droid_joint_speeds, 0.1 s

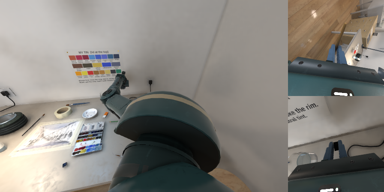R joints 70 30 85 44 -59 -45 169, 462 -810 136, 30 -62 -72, -91 -42 -2, 16. L joints -10 43 34 137 53 -89 79, 396 395 228, 71 -2 -70, 64 -39 66, 8. Torso joints 368. Base. Head -74 33. Camera 53 -86 566, 23 -81 -55, -96 -27 0

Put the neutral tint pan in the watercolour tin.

[-0.01, -0.40, 0.16, 0.79, 0.55, -0.28, -1.05, 1.00, 0.00, 0.00, 0.00, 0.01, 0.00, 0.00, 0.00, 1.00, 0.000, 0.000, 0.000, 0.00, 0.00, 0.00]
